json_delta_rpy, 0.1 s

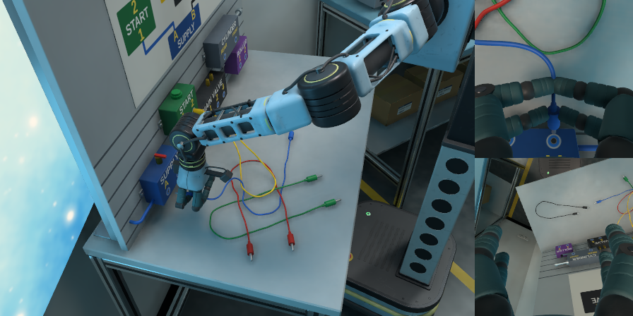R 279 -59 610, 0 0 -100, 0 100 0, 112, tips 19 -66 131, 19 66 131, -19 66 131, -19 -66 131. L 402 600 51, 6 1 -100, -25 97 0, 0, tips 19 4 105, 19 -5 105, -19 -12 107, -19 11 107. Base. Camera -96 1108 835, 43 -59 -68, -85 -53 -7

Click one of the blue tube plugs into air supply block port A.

{"left": {"position": {"x": 3.3, "y": 0.9, "z": -0.2}, "rotation": {"roll": 0.2, "pitch": -0.3, "yaw": -0.3}}}
